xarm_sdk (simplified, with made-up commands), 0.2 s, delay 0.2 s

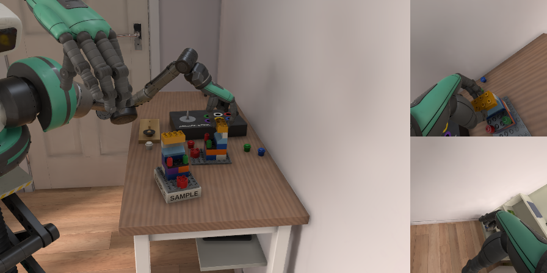R 535 -3 385, 0 0 -100, 100 0 0, 96, tips 15 -12 123, 21 106 124, 4 106 125, -13 107 122, -28 104 102. L 442 557 121, 3 1 -100, -76 -65 -3, 26, tips 15 -25 124, 23 -66 125, 7 -66 125, -10 -42 56, -22 -42 51. Base. Camera 905 -316 537, -46 78 -43, 85 53 4
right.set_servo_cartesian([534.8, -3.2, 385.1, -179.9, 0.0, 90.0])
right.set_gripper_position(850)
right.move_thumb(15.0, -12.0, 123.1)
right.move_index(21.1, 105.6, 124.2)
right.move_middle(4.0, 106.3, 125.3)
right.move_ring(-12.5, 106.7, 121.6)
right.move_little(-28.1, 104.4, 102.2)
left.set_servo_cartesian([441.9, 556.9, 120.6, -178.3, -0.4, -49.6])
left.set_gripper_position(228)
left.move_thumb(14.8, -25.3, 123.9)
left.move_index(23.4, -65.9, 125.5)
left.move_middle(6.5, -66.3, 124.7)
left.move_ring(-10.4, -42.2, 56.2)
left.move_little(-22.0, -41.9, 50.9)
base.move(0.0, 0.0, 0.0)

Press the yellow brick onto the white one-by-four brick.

right.set_servo_cartesian([536.1, -1.7, 385.0, -179.9, 0.1, 90.0])
left.set_servo_cartesian([441.6, 556.8, 121.1, -179.1, -0.3, -49.7])
left.set_gripper_position(271)
left.move_thumb(14.7, -22.5, 124.0)
left.move_index(23.4, -67.6, 125.5)
left.move_middle(6.3, -68.0, 124.8)
left.move_ring(-10.1, -42.1, 56.4)
left.move_little(-21.6, -41.9, 50.7)
